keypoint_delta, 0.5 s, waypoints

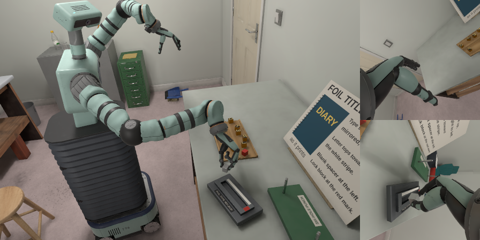R 101 614 603, -31 82 -47, 83 -1 -56, 6, tips 13 26 105, 13 52 105, 5 38 53. L -88 363 1158, 0 100 0, -96 0 -29, 81, tips 13 10 103, 18 -89 104, 3 -90 105. Base. Camera 1554, -6 56 83, 100 10 0

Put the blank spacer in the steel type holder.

R513505444478508559454509553t501509497i502491498m500500501 L500500500501500500501500500
